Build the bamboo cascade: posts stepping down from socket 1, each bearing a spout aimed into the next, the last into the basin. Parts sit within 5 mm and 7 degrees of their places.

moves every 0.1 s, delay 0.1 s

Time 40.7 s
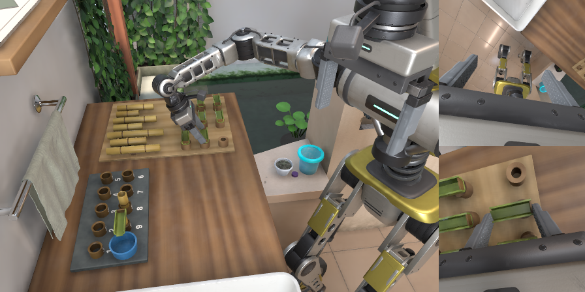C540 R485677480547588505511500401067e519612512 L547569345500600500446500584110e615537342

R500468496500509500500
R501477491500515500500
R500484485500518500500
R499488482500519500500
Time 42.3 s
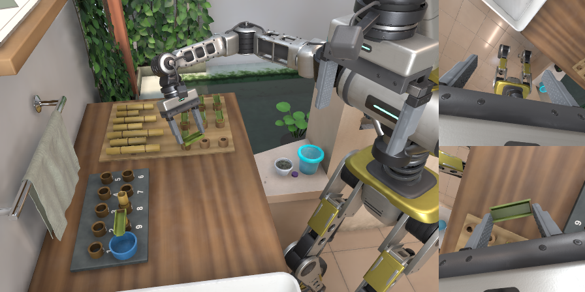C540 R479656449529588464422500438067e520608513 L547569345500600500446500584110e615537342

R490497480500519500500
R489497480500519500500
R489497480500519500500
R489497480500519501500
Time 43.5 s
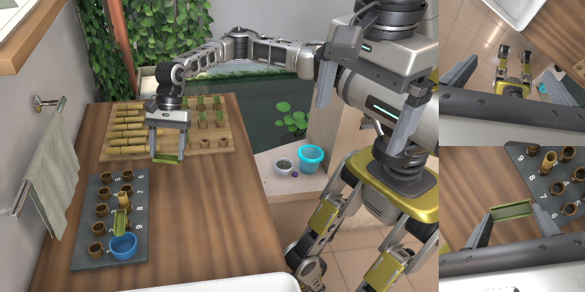C540 R464653423490589455402500521067e513609505 L547569345500600500446500584110e615537342

R486497483500519500500
R485497484500520500500
R485498485500520500500
R486498485500519501500e490495483
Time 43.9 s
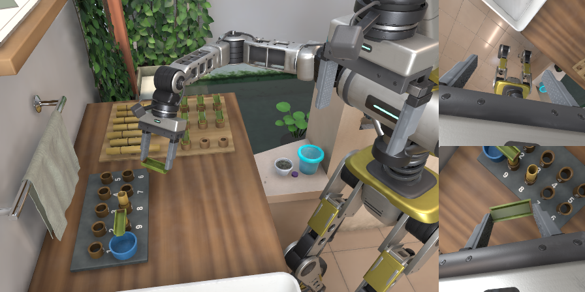C540 R457651416478589460413500549067e509610498 L547569345500600500446500584110e615537342

R485498485500519501500e490495481
R484497486500519500500
R485499487500519500500
R484499487500519500500
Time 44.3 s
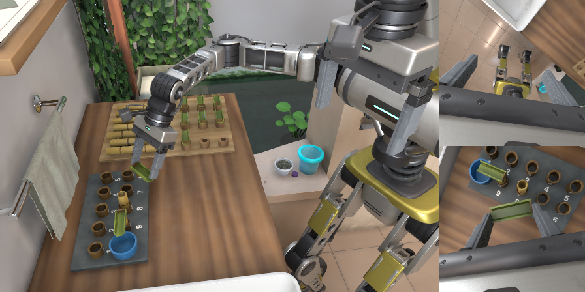C540 R451650409466589468431500572067e504608489 L547569345500600500446500584110e615537342

R484500487500519500500
R484501488500519500500
R484503489500519500500
R484506490500519500500
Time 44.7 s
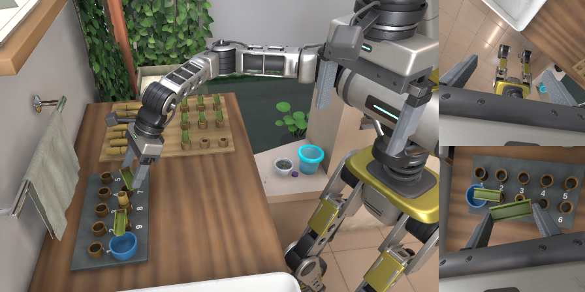C540 R444650403459589479455500589067e501608478 L547569345500600500446500584110e615537342

R487512493500519501500
R492515497500517501500
R496510499500510500500
hold
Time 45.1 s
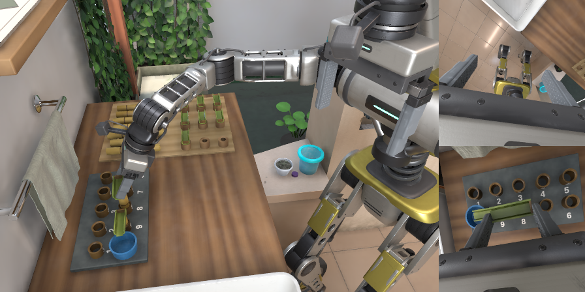C540 R438655400454588492481500598067e499609467 L547569345500600500446500584110e615537342

hold
hold
R500504500499500500500
R501508499
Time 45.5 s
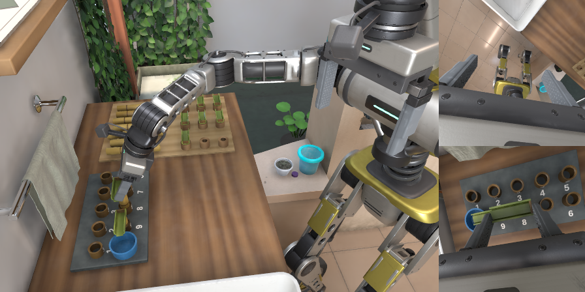C540 R438656400454589493484500599067e499610466 L547569345500600500446500584110e615537342

R501510499
R500511499
R500512500
R500512500
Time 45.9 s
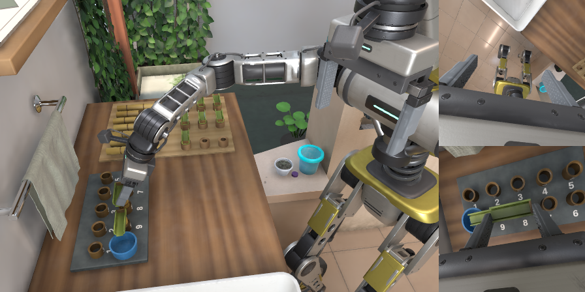C540 R438661400454589492484500599067e499612466 L547569345500600500446500584110e615537342

R500510500
R500507500
R500504500
hold
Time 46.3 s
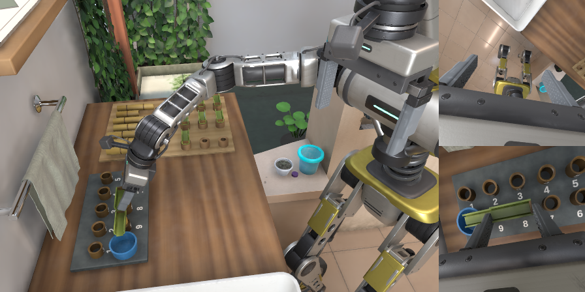C540 R438664400454588492484500599067e499613466 L547569345500600500446500584110e615537342

hold
R500501500500500500514
hold
hold
hold
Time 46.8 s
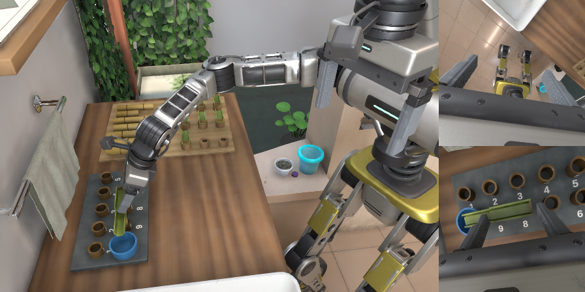C540 R438665400454588493484500599081e499614466 L547569345500600500446500584110e615537342

R501498500
R506489502
R510480506499500501496
R511477521499500503500
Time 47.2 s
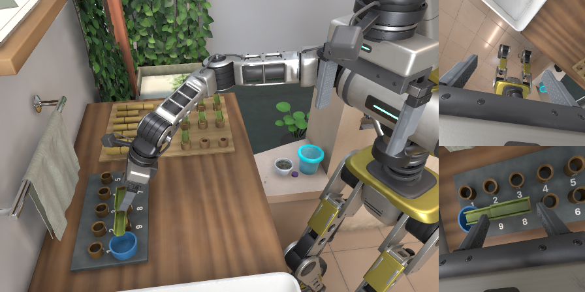C540 R440661400454588492484500599080e499613467 L547569345500600500446500584110e615537342

R509479538500501504495
R506485548500500504500
R504491551499500504494
R502497553499500504500
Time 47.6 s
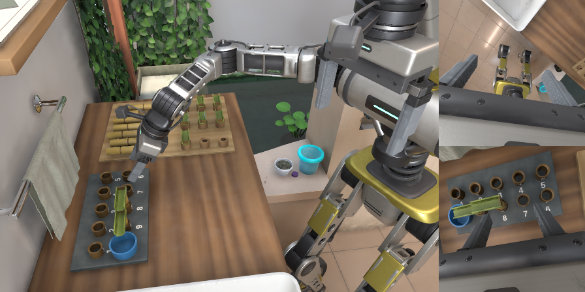C540 R443653418448585491485500599065e503610484 L547569345500600500446500584110e615537342

R500500554500500504491
R498501553500501505500
R496503553499501505487
R495506553499501505500
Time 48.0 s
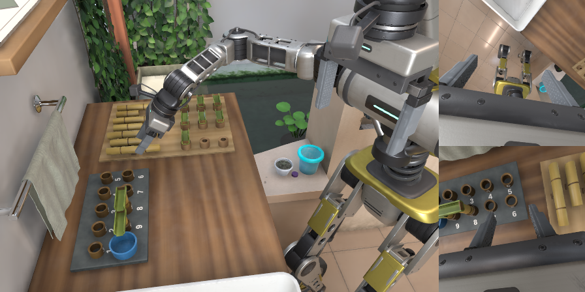C540 R443653441442581491485500599044e513609504 L547569345500600500446500584110e615537342

R495508553500501505489
R494510552500502504500
R492511552500503504500
R491513552500503503500
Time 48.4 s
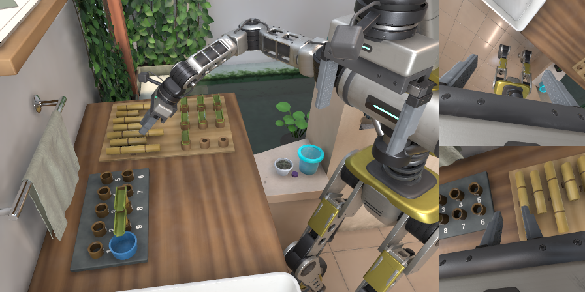C540 R440657465436577492488500599033e525607518 L547569345500600500446500584110e615537342

R490514551500503502500
R489516550
R488518549500501502500
R487518549499500504500
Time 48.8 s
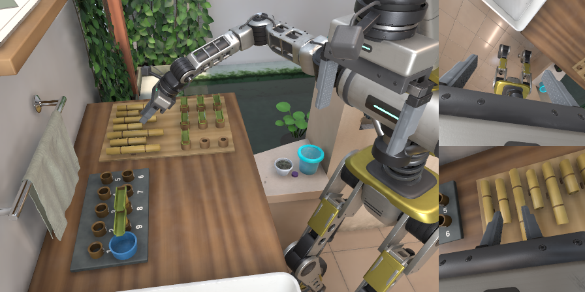C540 R435664487434575494491500600033e532604523 L547569345500600500446500584110e615537342

R487518548499500505500
R488517547500499506500
R489515544500499506500
R491510537500499505500
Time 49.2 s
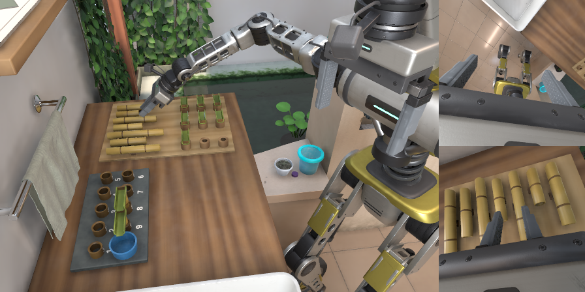C540 R429672508428569492490501599033e534604524 L547569345500600500446500584110e615537342

R494507527500499505500
R496505520500499504500
R497502511
hold
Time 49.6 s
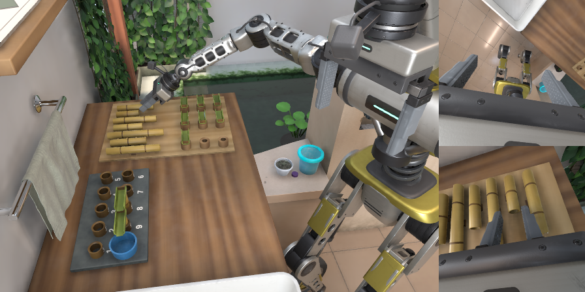C540 R426674520424564491489500599033e532606523 L547569345500600500446500584110e615537342

hold
hold
R493506498
R485512496
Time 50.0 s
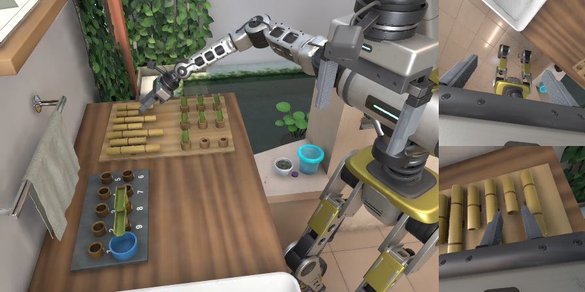C540 R426675520424564491489500599033e532606523 L547569345500600500446500584110e615537342

R483514496
R486513499500501500500
R490509500
R493506500
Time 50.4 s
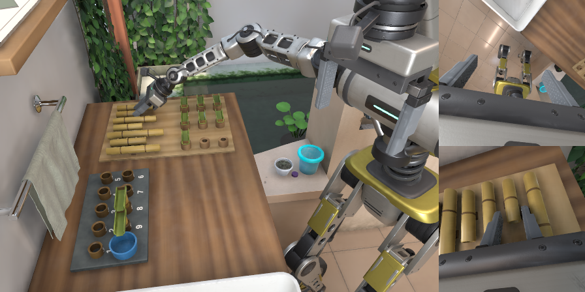C540 R419680519424564491489500599033e525611517 L547569345500600500446500584110e615537342

R496504500
hold
R499500499500500500477
hold
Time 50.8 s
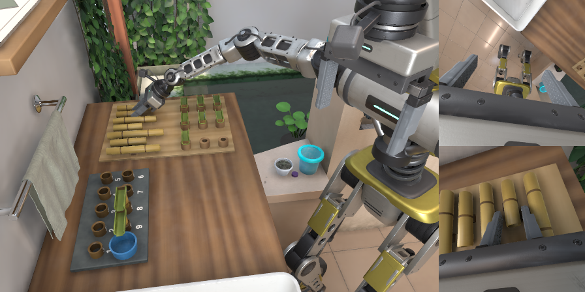C540 R418681519424564492489500599033e523613515 L547569345500600500446500584110e615537342

hold
hold
R500500501
hold
hold
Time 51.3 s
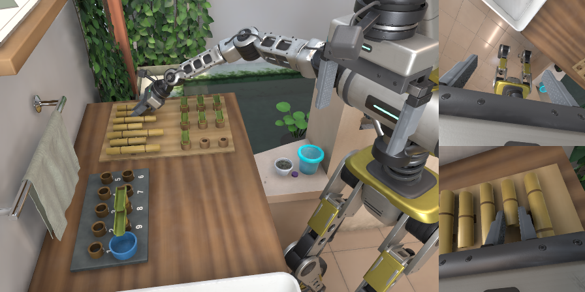C540 R417682518424564492489500599022e523613515 L547569345500600500446500584110e615537342

hold
R500486499
R500473499
R503476498500503497500
